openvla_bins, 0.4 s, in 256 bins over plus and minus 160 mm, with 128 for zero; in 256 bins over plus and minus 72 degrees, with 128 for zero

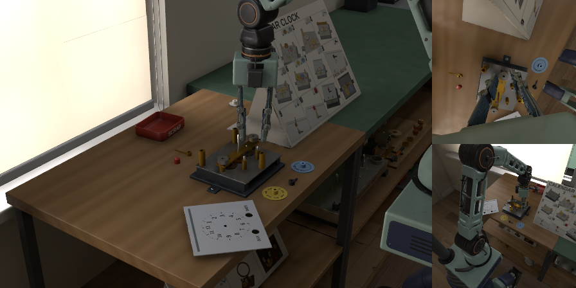R 86 -29 1332, 0 88 47, 100 5 -8, 34. Base. Camera 671, 0 -89 -46

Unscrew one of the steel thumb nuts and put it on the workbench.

128 128 128 128 205 168 63 128 128 128
